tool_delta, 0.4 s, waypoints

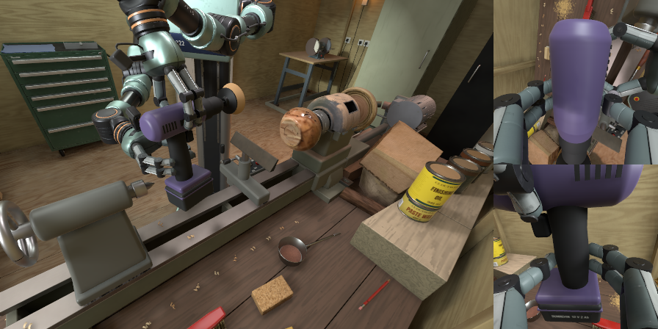R -122 274 370, 83 -1 -56, -56 0 -83, 36, tips 0 -31 145, 12 22 147, -12 22 147. L -108 194 394, 31 92 -23, -73 38 57, 42, tips 0 32 145, 12 -27 146, -12 -27 146. Camera 1413, 5 59 80, 100 -8 0

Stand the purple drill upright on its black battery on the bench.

R501499500500500501510t500494500i500506500m500505500 L499500497500501500485t500470489i500523493m500522493
